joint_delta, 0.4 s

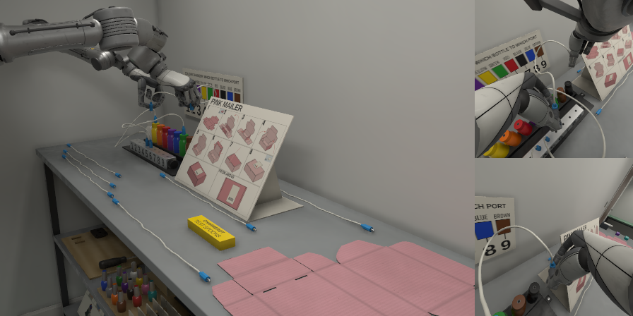R joints 92 33 -85 70 -127 88 -52, 786 -105 1075, 36 7 -93, 45 -89 10, 0, tips 18 39 122, 19 62 122, 7 48 68, -12 47 60. L joints 83 52 -86 102 71 -39 63, 705 49 1059, -16 -31 -94, -93 37 4, 0, tips 18 -40 122, 19 -63 123, 7 -49 68, -11 -47 60. Torso joints 790. Base. Camera 27 -1536 1361, 53 80 -28, 83 -55 -1

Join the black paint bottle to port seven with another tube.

R455458505442457444583500t502513495i502489494m500500500r500500500 L429457493416525608430500t501487495i502511495m500501500r500501500 T502 B500500500
